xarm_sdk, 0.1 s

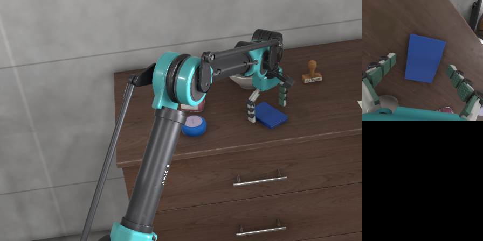R 980 78 19, 0 0 -100, -96 27 0, 116. Camera -319 -766 1174, 58 55 -60, 63 -77 -10
arm.set_servo_cartesian([980.2, 77.5, 19.0, 179.9, 0.2, -105.4])
arm.set_gripper_position(850)

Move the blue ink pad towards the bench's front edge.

arm.set_servo_cartesian([980.2, 77.3, 16.4, 179.8, 0.2, -105.3])
arm.set_gripper_position(557)
